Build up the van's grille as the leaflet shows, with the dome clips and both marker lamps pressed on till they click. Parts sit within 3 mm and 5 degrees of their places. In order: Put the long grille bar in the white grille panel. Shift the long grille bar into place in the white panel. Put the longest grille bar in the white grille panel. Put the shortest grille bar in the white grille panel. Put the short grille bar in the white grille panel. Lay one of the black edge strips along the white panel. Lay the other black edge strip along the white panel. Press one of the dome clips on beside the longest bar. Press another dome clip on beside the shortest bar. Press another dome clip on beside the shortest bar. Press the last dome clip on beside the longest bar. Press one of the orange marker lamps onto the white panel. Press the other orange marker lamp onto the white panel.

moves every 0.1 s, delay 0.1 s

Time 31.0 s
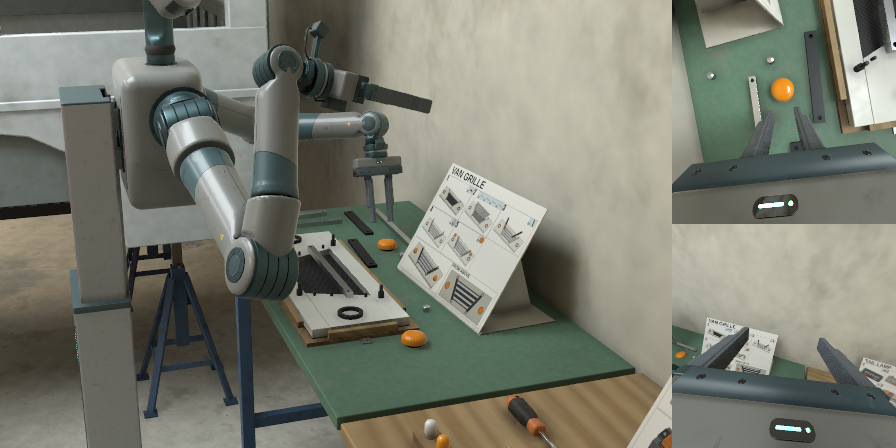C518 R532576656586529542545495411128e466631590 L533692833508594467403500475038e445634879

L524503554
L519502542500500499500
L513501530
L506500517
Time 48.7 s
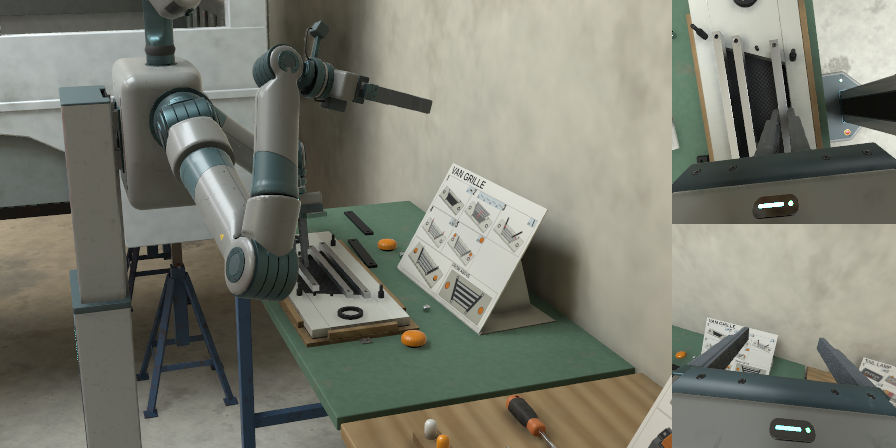C518 R532576656586529542545495411128e466631590 L477693749509595470404500471015e458659847

hold
L499500501
L499502502
L499503502
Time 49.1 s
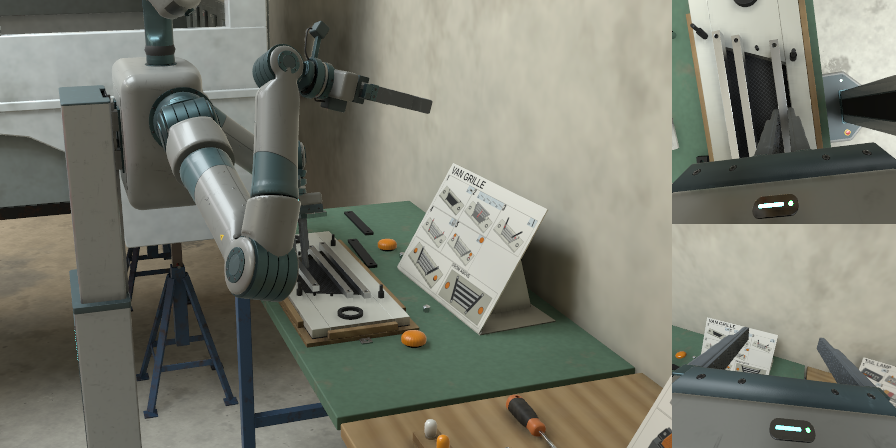C518 R532576656586529542545495411128e466631590 L478693749509595470404500471015e458659847

L499504501
L499505501
L499505501
L499506501
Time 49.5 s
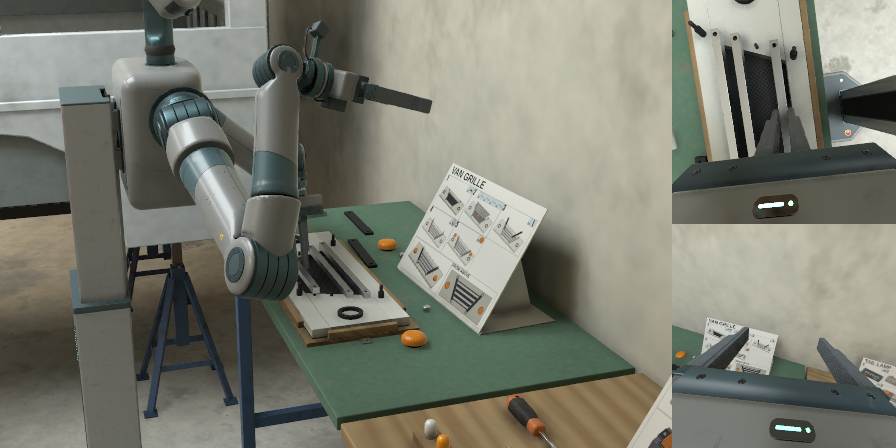C518 R532576656586529542545495411128e466631590 L478695749509595470404500471015e457659848

L499505501
L499504501
hold
hold
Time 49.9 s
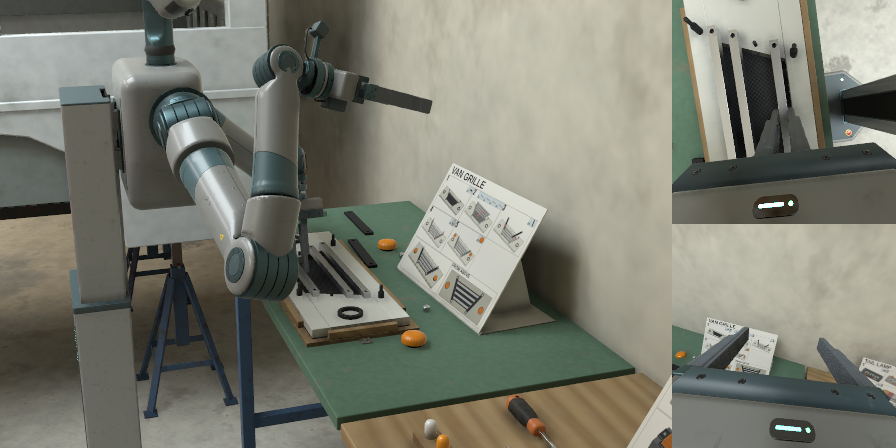C518 R532576656586529542545495411128e466631590 L478697749509595470404500471015e456660848

hold
L499500500500500500510
hold
hold
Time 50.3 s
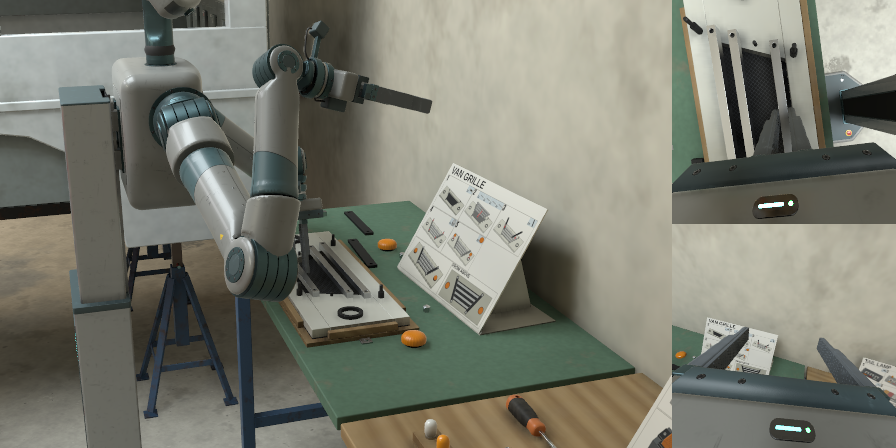C518 R532576656586529542545495411128e466631590 L478697749509595470404500471025e456660848

hold
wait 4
L498499502
hold
hold
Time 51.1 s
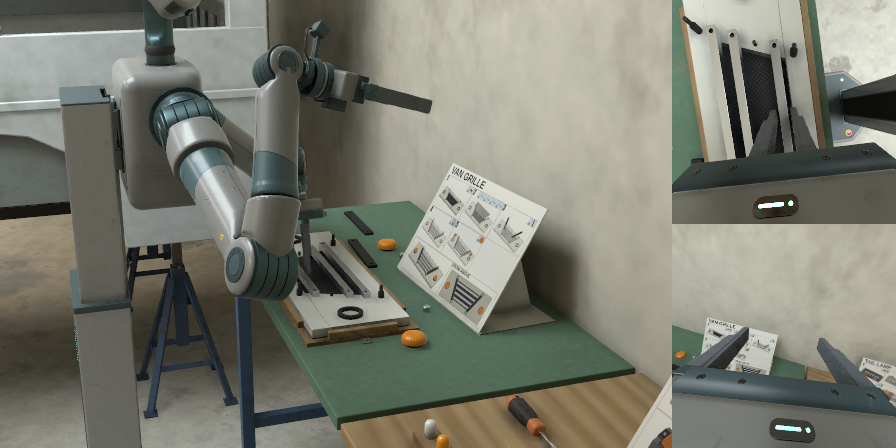C518 R532576656586529542545495411128e466631590 L478697749509595470404500471025e456660848

hold
hold
L499493500
L499485502
L499477511500497500500
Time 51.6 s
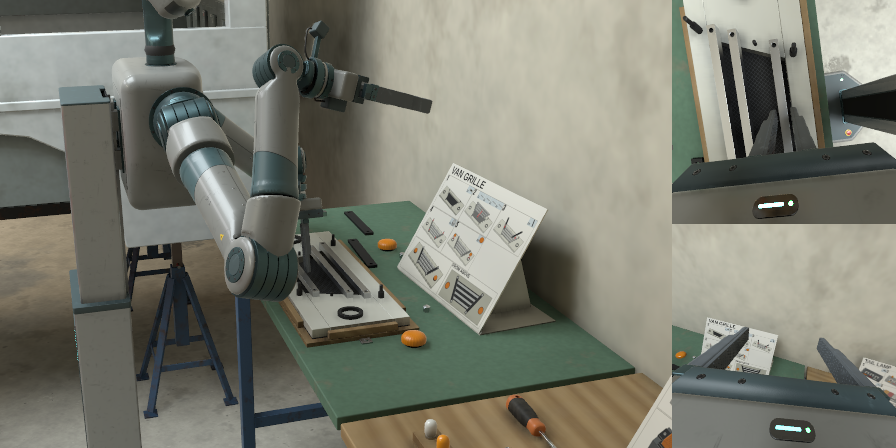C518 R532576656586529542545495411128e466631590 L478696749509595470404500471025e456660848

L499475523500493500500
L506481537500488500500
L513487547500484500503
L518494557500481500500
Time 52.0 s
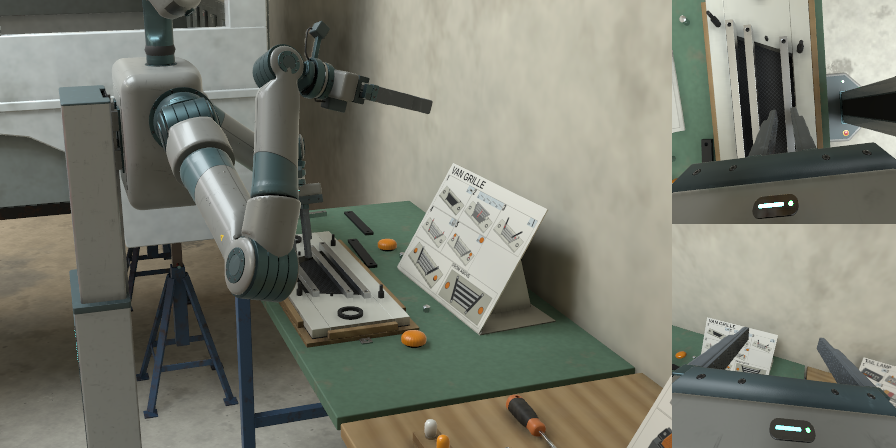C518 R532576656586529542545495411128e466631590 L479689757512595471407500462027e456656853

L518497562500480500500
L514499566500479500500
L511500569500478499503
L506501570500477499500e450480544
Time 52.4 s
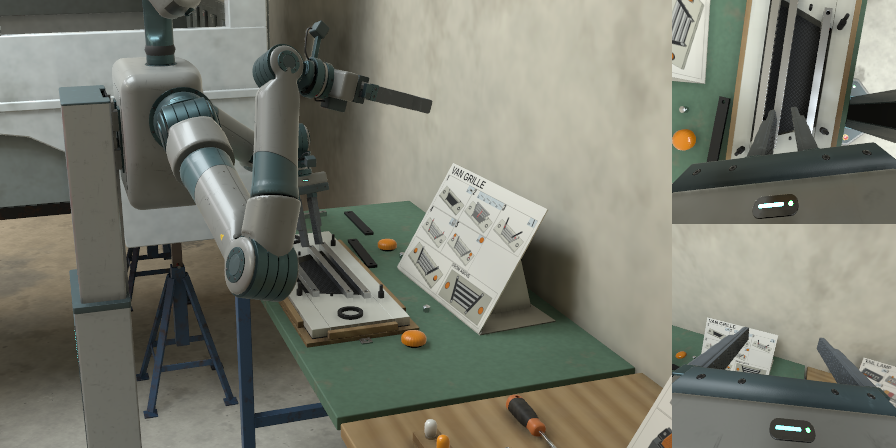C518 R532576656586529542545495411128e466631590 L485688778518595474418499442031e445652868

L502501571501477499500
L498501571501477500500
L495502570500477500500
L491502570500477500500
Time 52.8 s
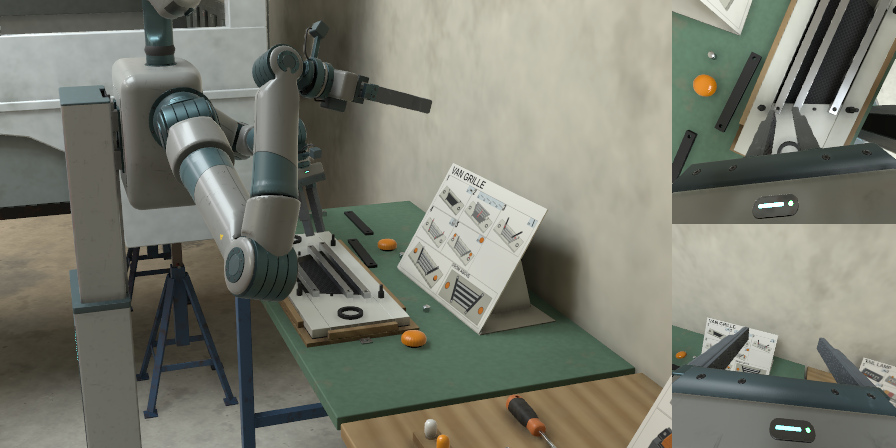C518 R532576656586529542545495411128e466631590 L486689801524595480437500423031e427645882

L487502569500477500503
L483502567501477500500
L480503564501477500500
L477503561501476500500
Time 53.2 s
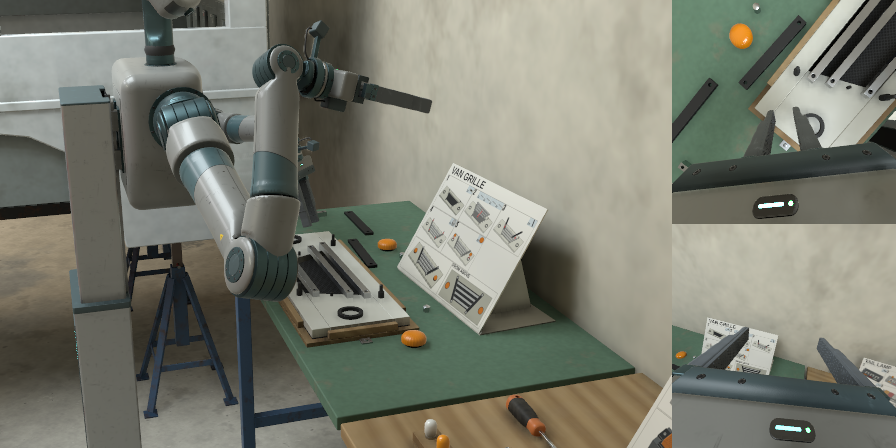C518 R532576656586529542545495411128e466631590 L482690824528595487460499409034e407637893

L474503559500476500503
L472502556500477500500
L470502554501477500500
L468502551501477500500
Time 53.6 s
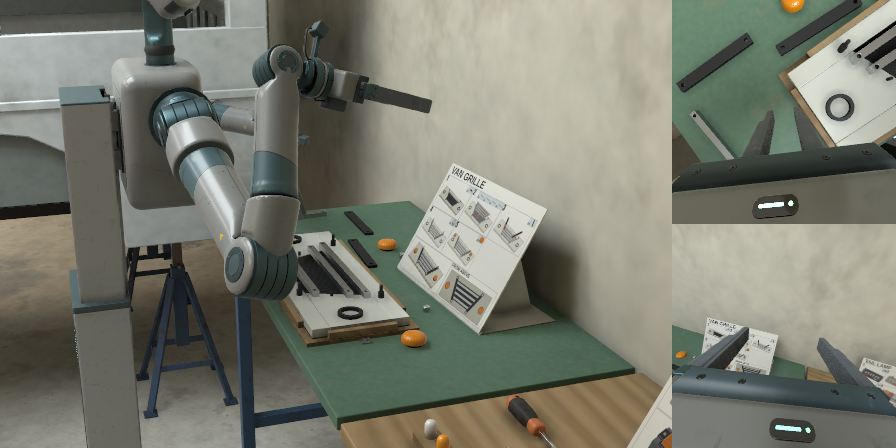C518 R532576656586529542545495411128e466631590 L474691843531595495486499401037e389625898

L467502549501477500500
L467502548500477500500
L468503549500477500500
L473503551500479500500
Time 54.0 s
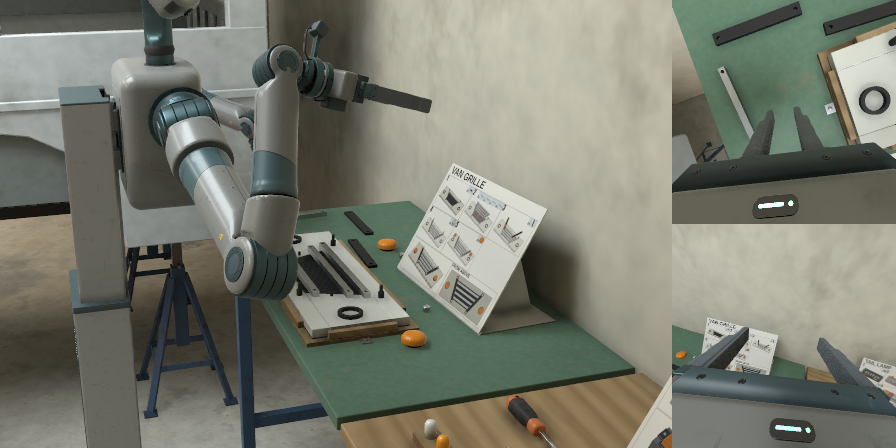C518 R532576656586529542545495411128e466631590 L464692860531595504513500401037e374611901

L479503551501481500500
L486502544501485500500
L491501532500490500500
L495500518
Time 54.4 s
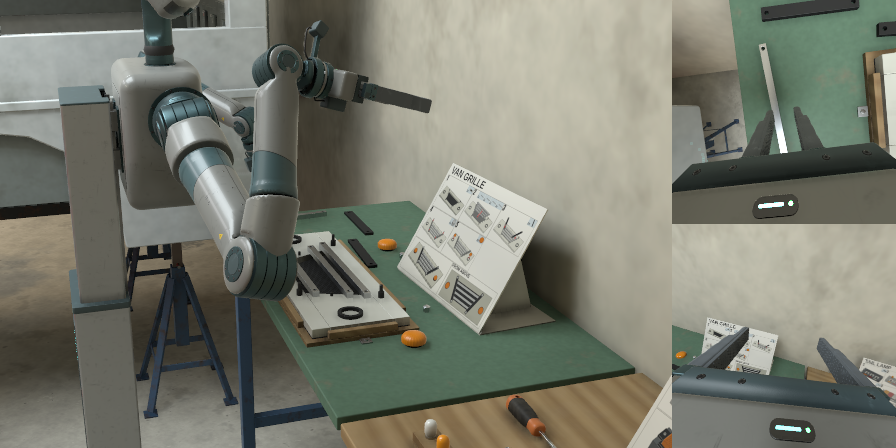C518 R532576656586529542545495411128e466631590 L457693876529595510533500406037e366597901

L497499508
L498499503501499500500
hold
hold
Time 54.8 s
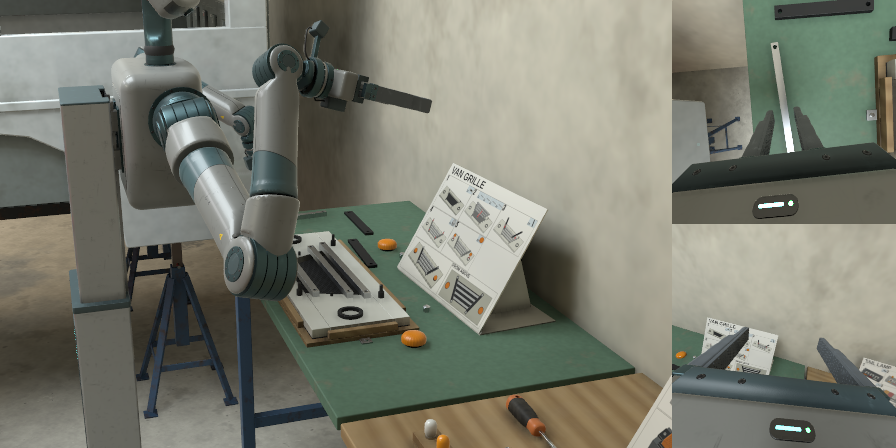C518 R532576656586529542545495411128e466631590 L457693879529595511536500407037e365594900

hold
hold
L499499499
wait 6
Le500502499
hold
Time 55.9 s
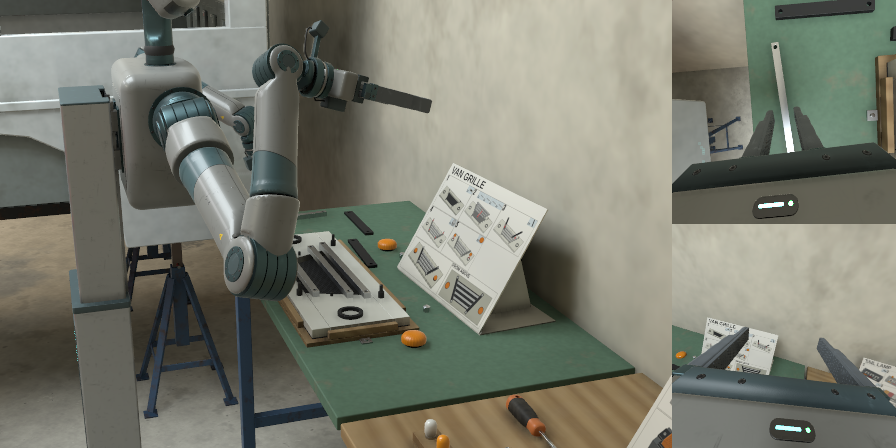C518 R532576656586529542545495411128e466631590 L457693879529595512536500407037e365595900

hold
hold
Re500500501 Le498504499
hold
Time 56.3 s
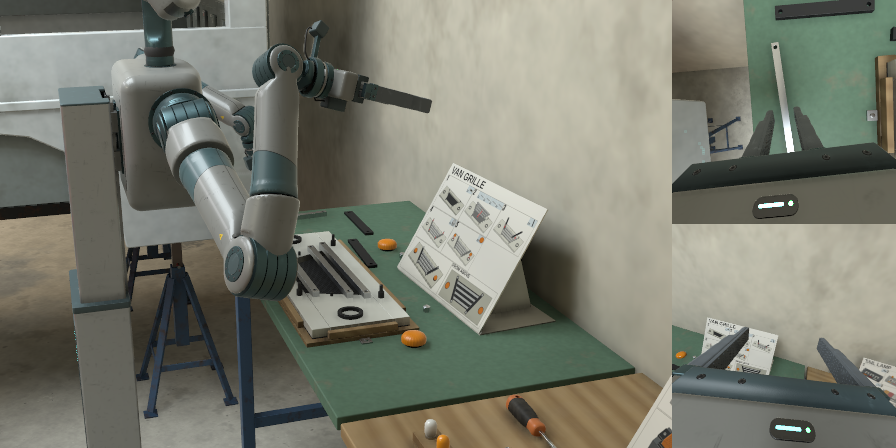C518 R532576656586529542545495411128e466631589 L457693879529595512536500407037e365595900

hold
hold
hold
hold
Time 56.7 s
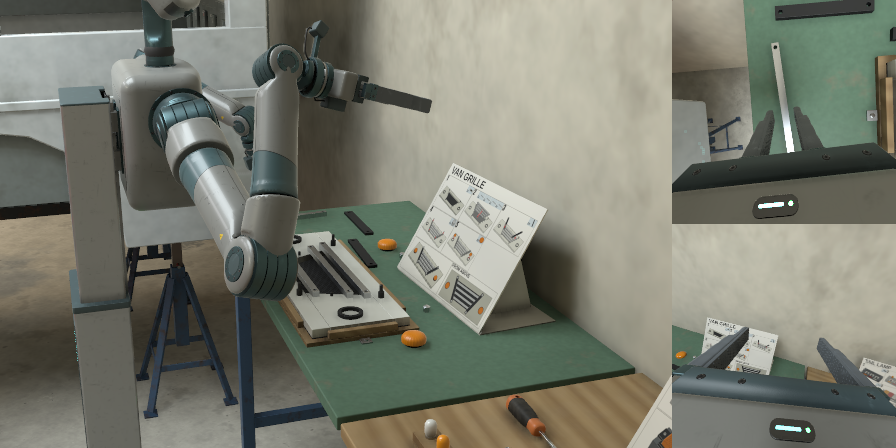C518 R532576656586529542545495411128e467631589 L457693879529595512536500407037e364596900

hold
hold
L503505501
L505511502
L505521502499499500500
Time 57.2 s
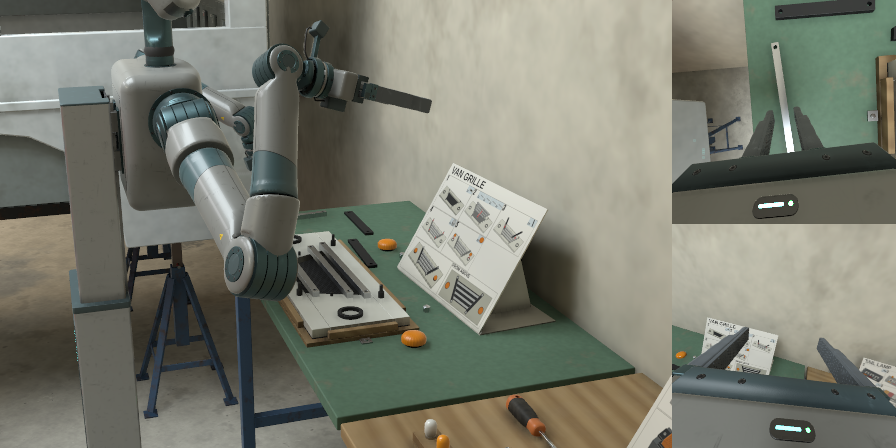C518 R532576656586529542545495411128e467631589 L457694880529595512536500407037e365596900

L503528501
L501528500
L500521500
L498512499
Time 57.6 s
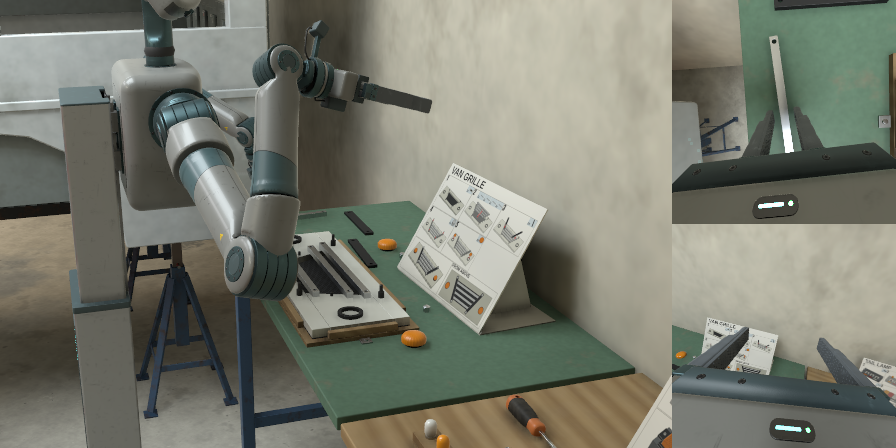C518 R532576656586529542545495411128e467631589 L459703880528595511537500407037e368601901

hold
hold
L499500500500500500470
hold
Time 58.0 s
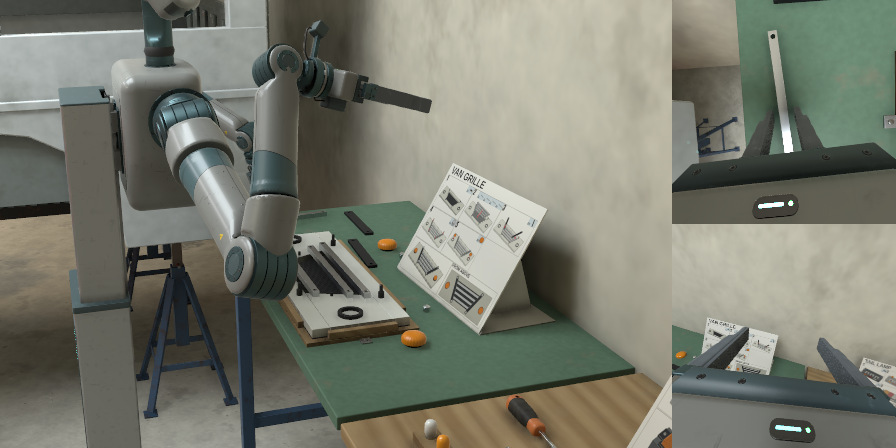C518 R532576656586529542545495411128e467631589 L458705880529595511537500407036e369602901

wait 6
L500500499
hold
hold
hold
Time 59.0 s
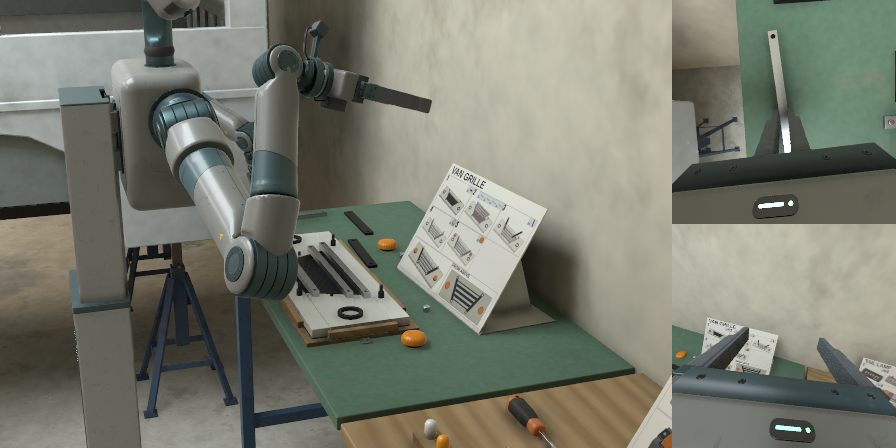C518 R532576656586529542545495411128e467631589 L458705880529595511537500407015e369602901

hold
L499493499
L499484498500501500500
L501471493500504500500
L503463485500508500500
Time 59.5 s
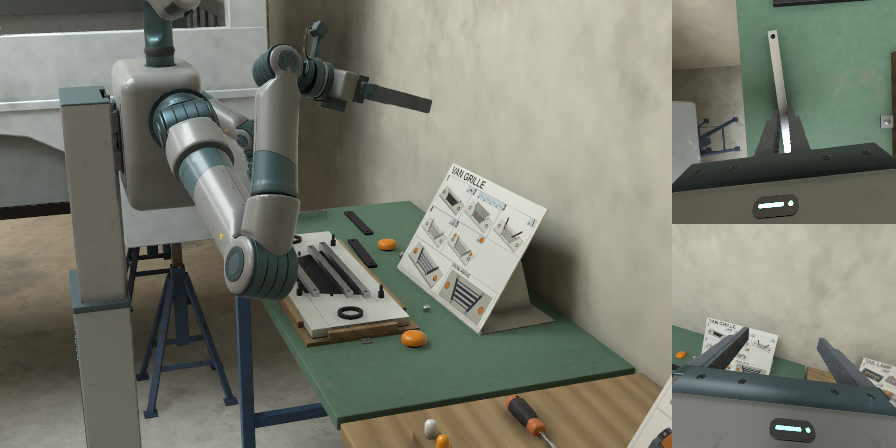C518 R532576656586529542545495411128e467631589 L459702880529595511536500407015e369601901

L507462471500513500500
L511467460500516500500
L517474452500518499500
L522480449500520500500
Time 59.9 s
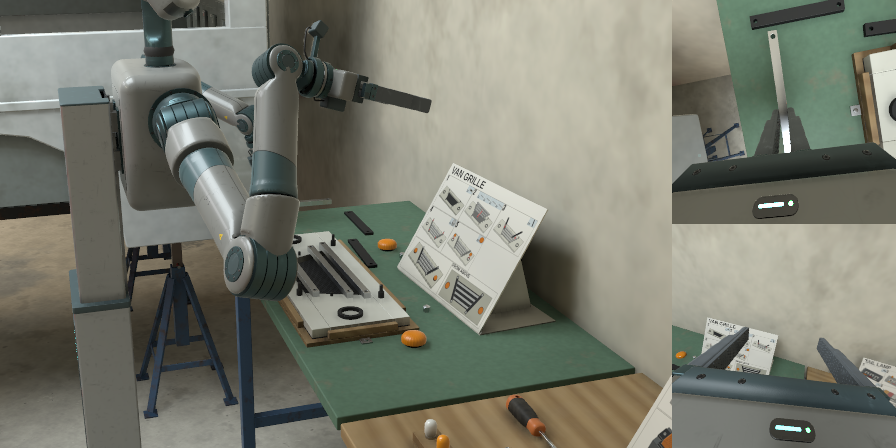C518 R532576656586529542545495411128e467631589 L461691870530595507523500403015e368599901

L528485450500522500500
L531489450500523500500
L532492449500524500500e549531501
L531494446499524500500e554529498
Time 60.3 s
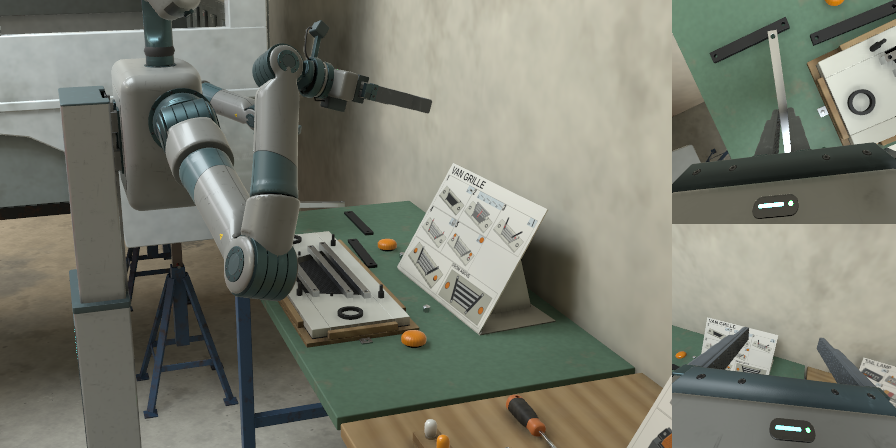C518 R532576656586529542545495411128e467631589 L471686853531595499497500400015e379608902

L529495444499524499500
L526496441499523499500
L523498438500523499500
L520499436500523500500
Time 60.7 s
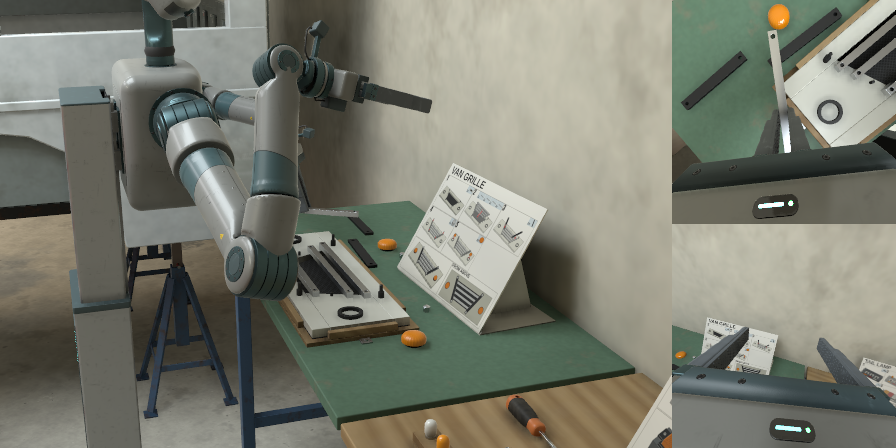C518 R532576656586529542545495411128e467631589 L480685834529595490470499405015e397618901

L517499434500524500500e565526480
L514499433500524500500e564523477
L510499432500524500500e564521473
L506499430499523500500e562521469
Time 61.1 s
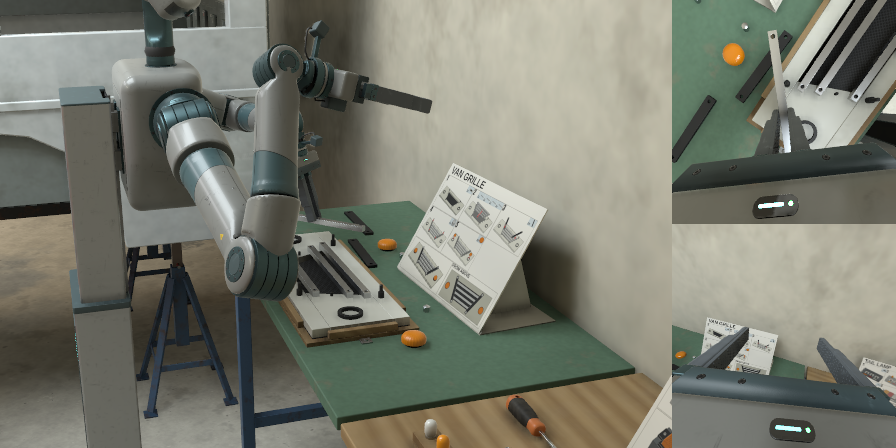C518 R532576656586529542545495411128e467631589 L486685812526595483445500416015e418627894

L502499430499523500500e560520466
L498500430499523500500e558518463
L494500430499524499500e556517458
L491501431499523499500e554514456
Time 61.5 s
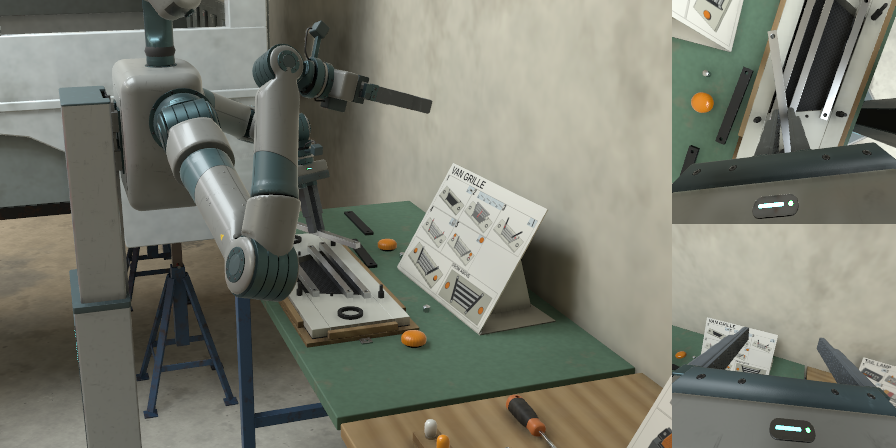C518 R532576656586529542545495411128e467631589 L487685789520595477425499434015e439634883

L490501435499522500500e549514455
L492501441500520500500e545511456
L497502447500518500500
L502503451499516500500
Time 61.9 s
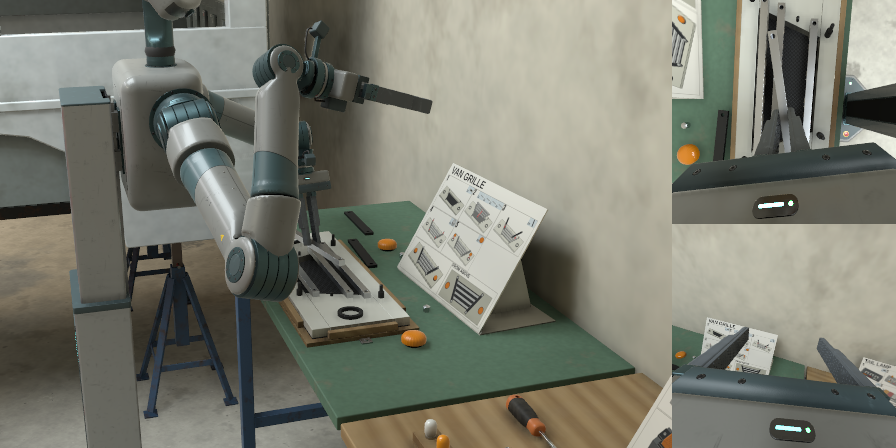C518 R532576656586529542545495411128e467631589 L484686767514595473411500454015e456639869

L504509458499514500500
L505514466499512500500
L503518478
L500517489500504499500
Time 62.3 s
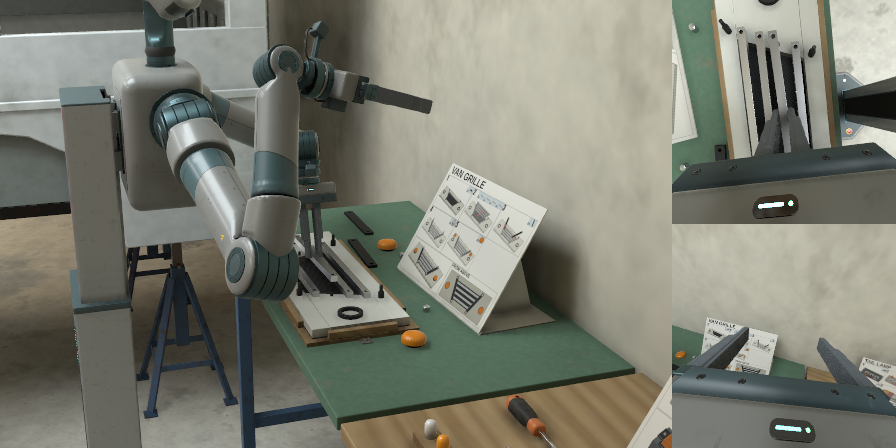C518 R532576656586529542545495411128e467631589 L486689753509595470405499469015e466642856

L499512497
hold
hold
hold
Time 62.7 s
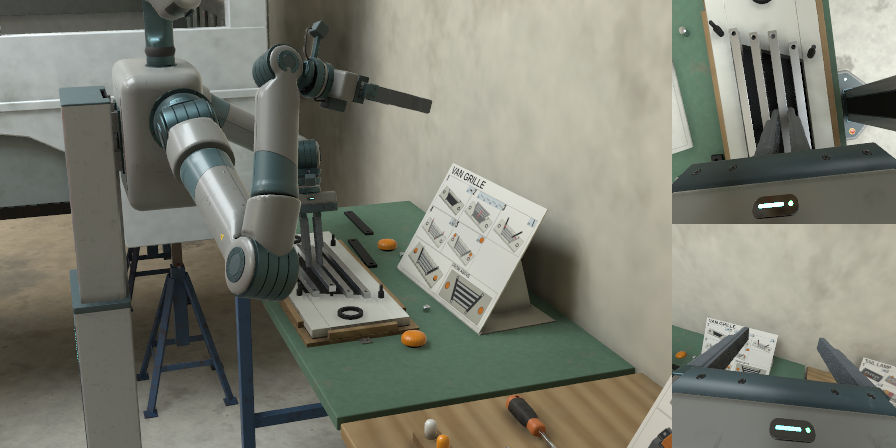C518 R532576656586529542545495411128e467631589 L486693751509595470404500471015e466645854

hold
L499500501
L499502502
L499503502500499500500
L499504502
L499504501
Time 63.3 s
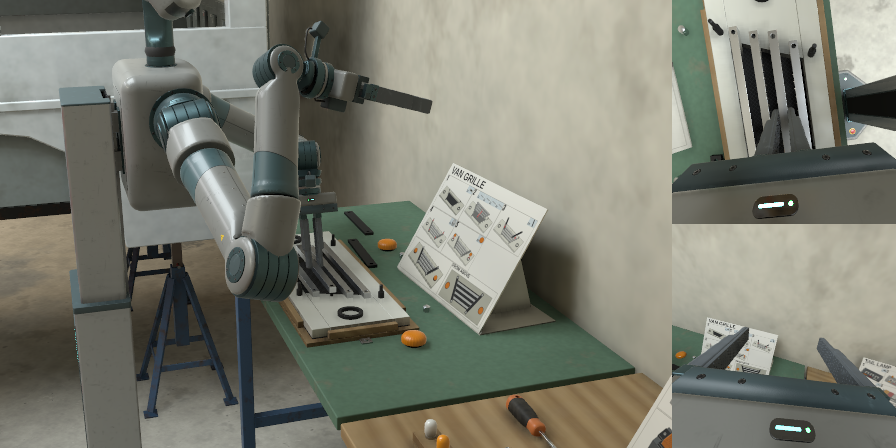C518 R532576656586529542545495411128e467631589 L486694752509595470404500471015e465645854

L499505501
L499505501
L499505501
L499504501
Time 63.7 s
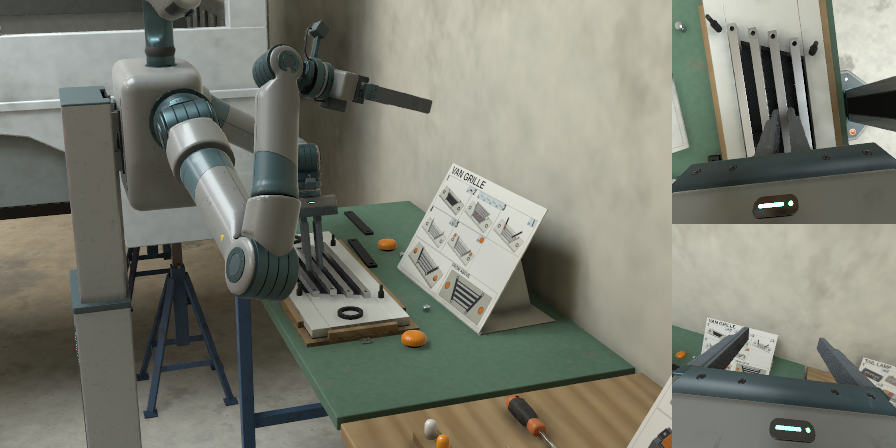C518 R532576656586529542545495411128e467631589 L486696752509595470404500471015e464646854

hold
hold
L499500501500500500510
hold
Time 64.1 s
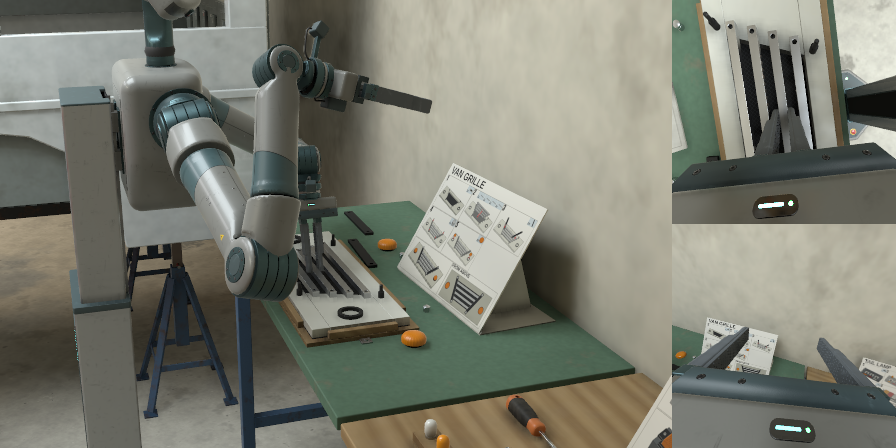C518 R532576656586529542545495411128e467631589 L486697752509595470404500471015e464647854

hold
hold
L498499500
hold
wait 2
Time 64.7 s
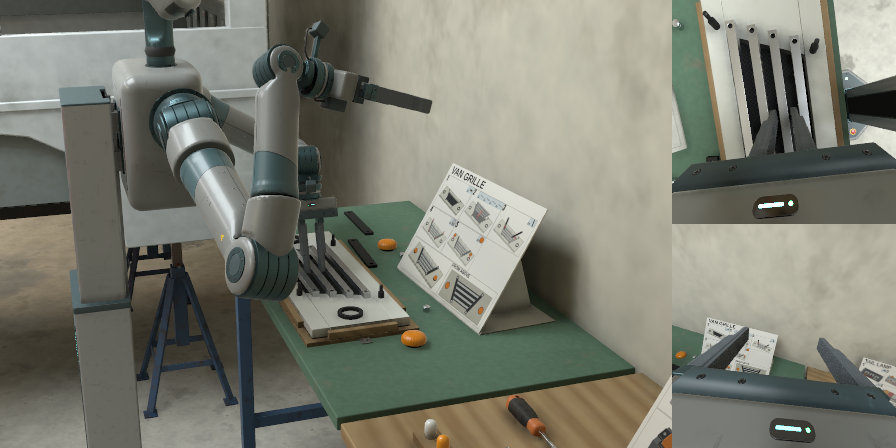C518 R532576656586529542545495411128e467631589 L486697752509595471404500471025e464647854

hold
L499499501
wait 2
L499492501
L499485502
L501474506
L505466512500501500503
L512467525
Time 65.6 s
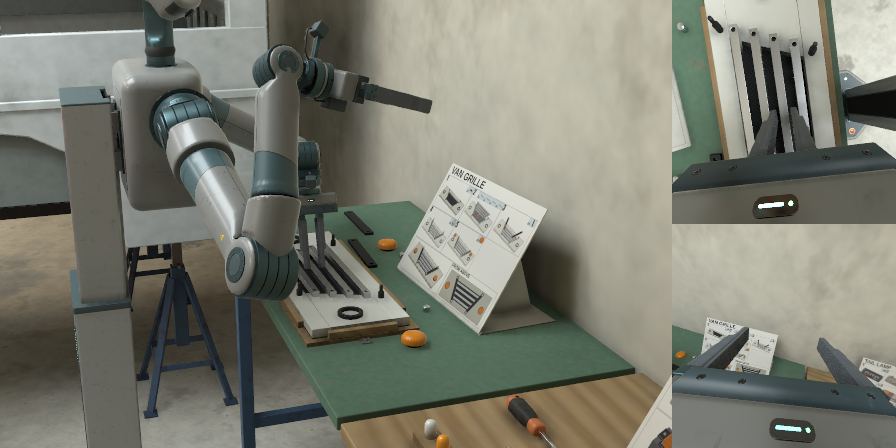C518 R532576656586529542545495411128e467631589 L486693752509595470404500471025e465645854

L518473537
L523482549500502500500
L527488555499502500503
L528493558499502500500
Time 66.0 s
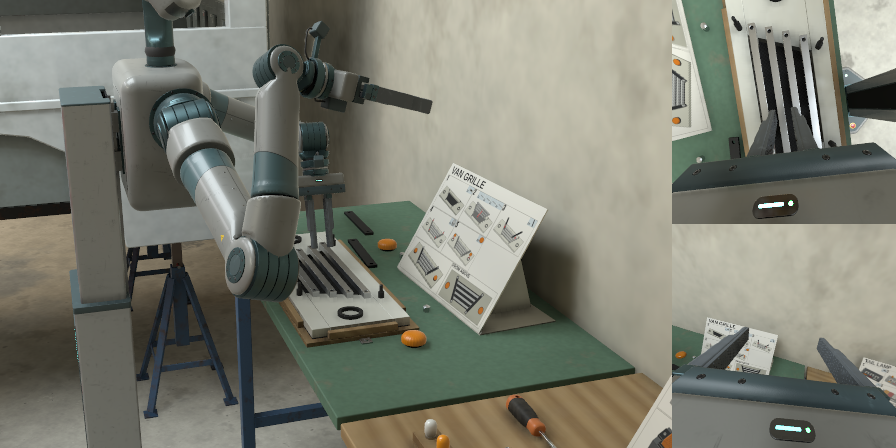C518 R532576656586529542545495411128e467631589 L492684763508595471404500472028e463636863

L529497558499502499500
L529499558500502499500
L529502559500502499503e476485525
L529506559e478487522
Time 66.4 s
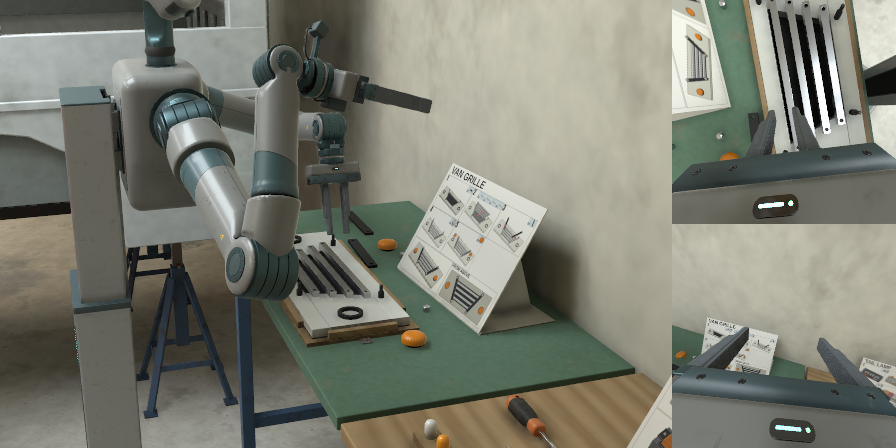C518 R532576656586529542545495411128e467631589 L502683782508595469403500475031e454630875

L529510558500502499500
L526516552
L521521544500501499500
L514523530
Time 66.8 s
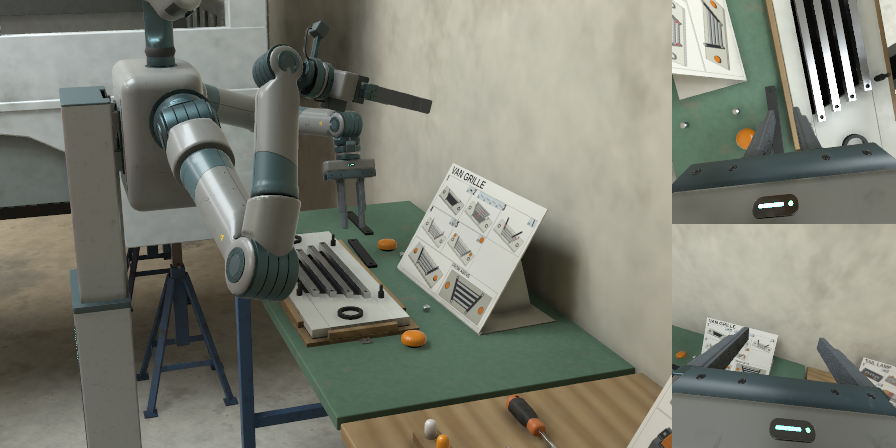C518 R532576656586529542545495411128e467631589 L512686801507595469403500477034e447627881

L507520518
L502513508500501500500
hold
hold
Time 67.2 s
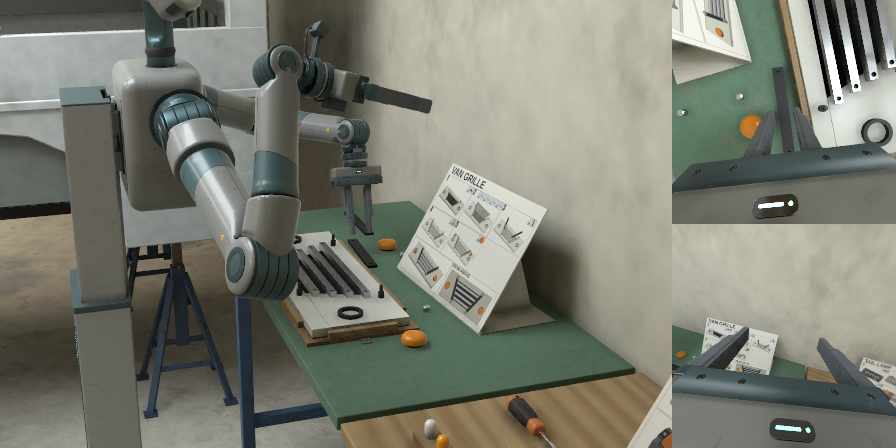C518 R532576656586529542545495411128e467631589 L516693808507595468403500478034e444629882

hold
hold
L500505498500499499500
L501512496
L501523496
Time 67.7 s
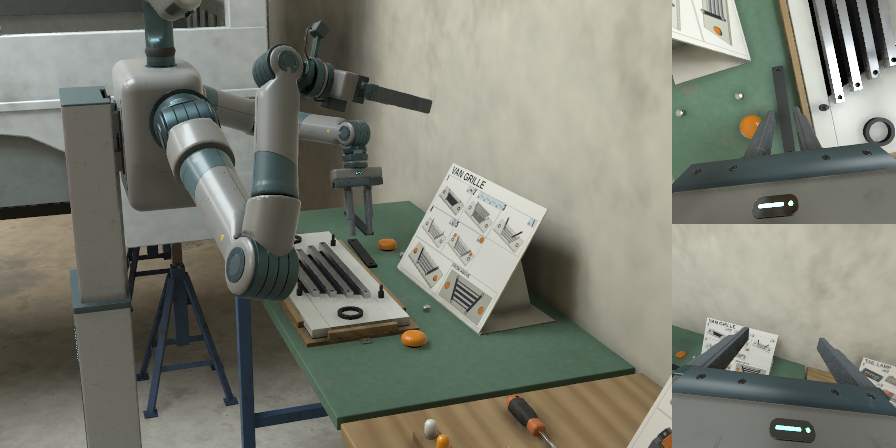C518 R532576656586529542545495411128e467631589 L516693808507595468402500478034e444629882

L500529498
L500528499
L499522499
L499513500
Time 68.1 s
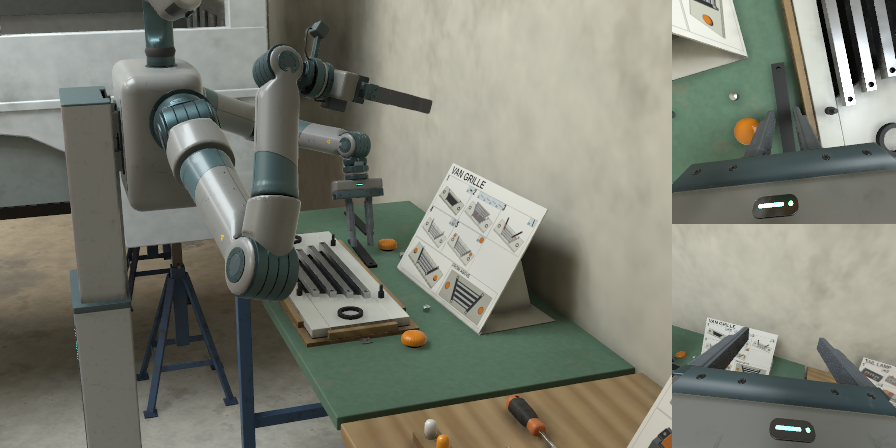C518 R532576656586529542545495411128e467631589 L517702807507595468403500477034e444634880

hold
hold
L499499501500500500480
hold
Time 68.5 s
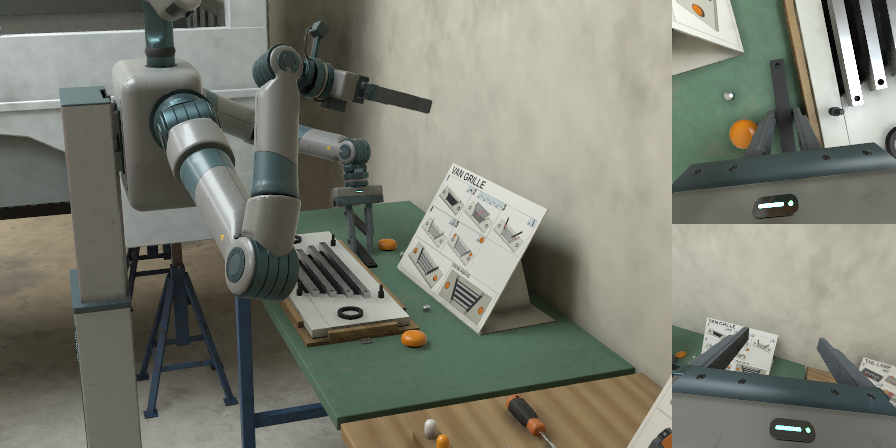C518 R532576656586529542545495411128e467631589 L517705807508595468403500477034e444635880

hold
L499499500
hold
hold
L498492500
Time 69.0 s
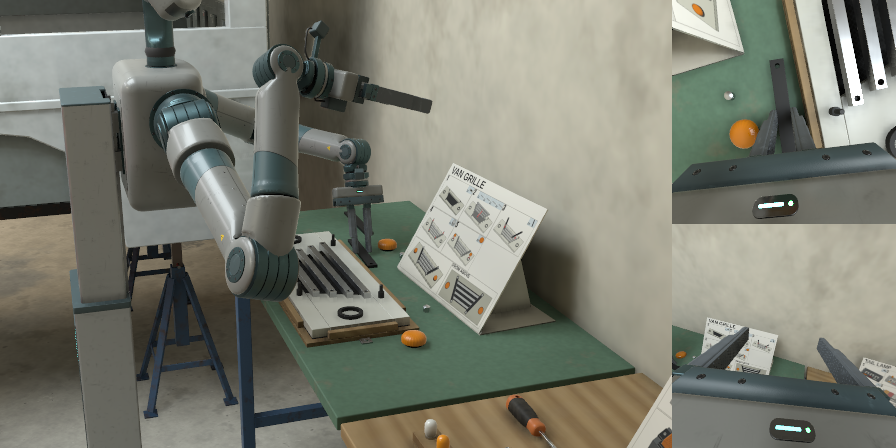C518 R532576656586529542545495411128e467631589 L517705807507595469403500477025e444635880

L498484500500499499500
L499470498500496499500
L498460494500492500500
L497454484500488500500
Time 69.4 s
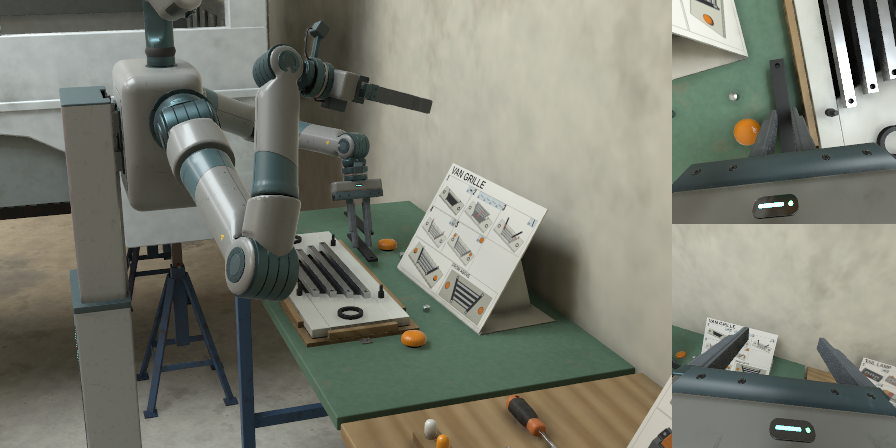C518 R532576656586529542545495411128e467631589 L517699807509595469403501475025e444634880

L495456473500485500500
L493461460500483500500
L491469451500481501500
L491477446499479500500
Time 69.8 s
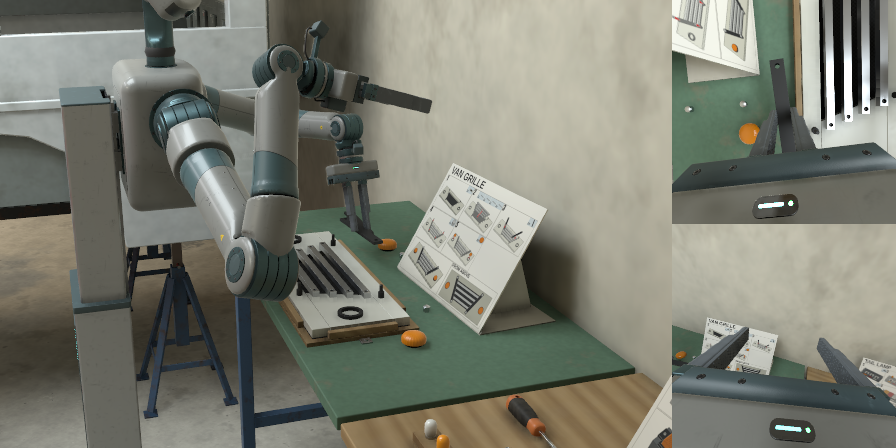C518 R532576656586529542545495411128e467631589 L516685797514595471409501458025e448629880

L490483443499478500500
L490488442499477500500
L489492441500477500500e539511457
L489496442500477500500e539512452
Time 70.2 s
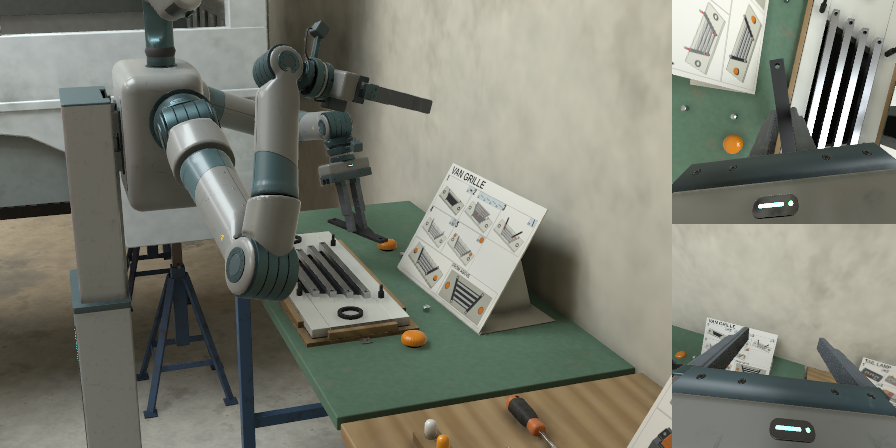C518 R532576656586529542545495411128e467631589 L513680778521595475423500437025e458631871

L489497442500477500500
L489498443499477500500
L489499442499476500500
L488499441500476499500e536507433
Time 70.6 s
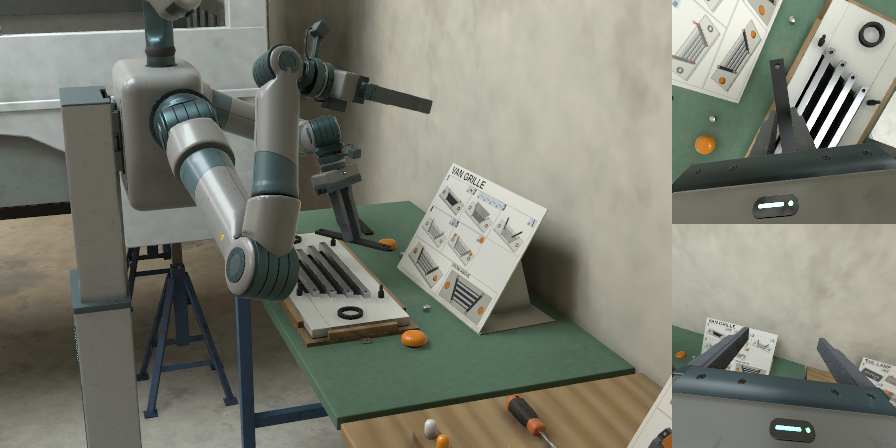C518 R532576656586529542545495411128e467631589 L509680759526595482442500418025e471636853

L488500440500477499500e539490432
L488500440500478499500e538480432
L488501441500479500500e536471432
L489502445500481500500e531468435
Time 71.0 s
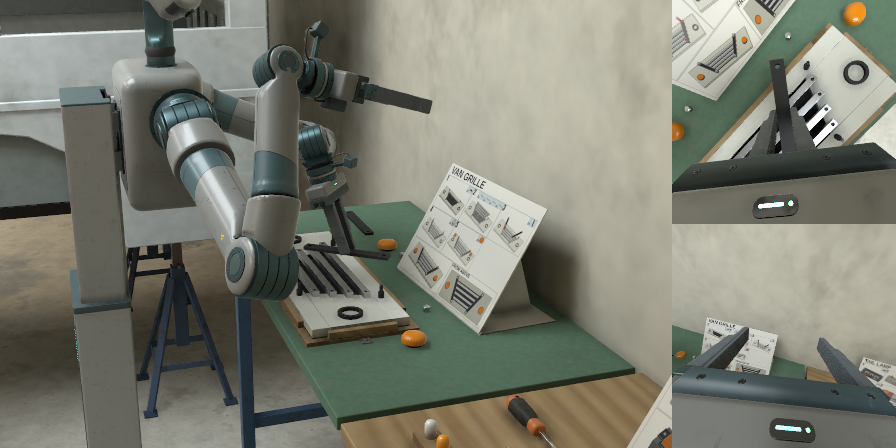C518 R532576656586529542545495411128e467631589 L506680738531595490466501406025e483635831

L489504451500483500500e523475440
L491510460499485500500e512492449
L492515468499488500500e506499460
L495518480499492500500e504498476
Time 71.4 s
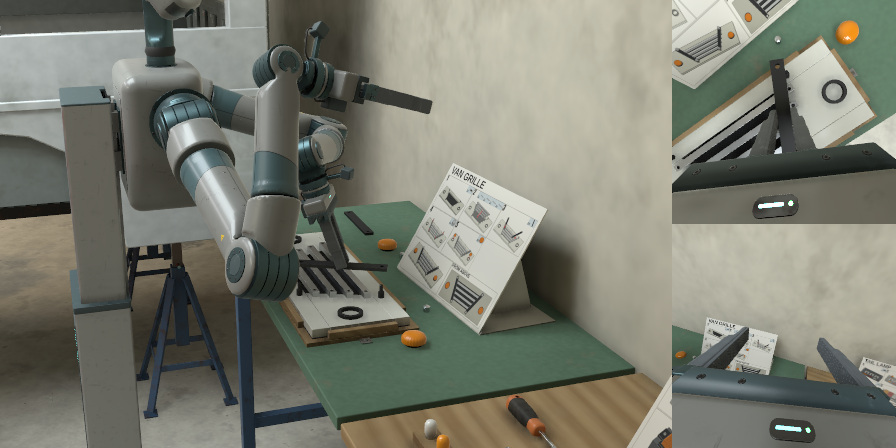C518 R532576656586529542545495411128e467630589 L503682722532595496485501401025e492627810

L496517491e503495488
L498512498
hold
hold
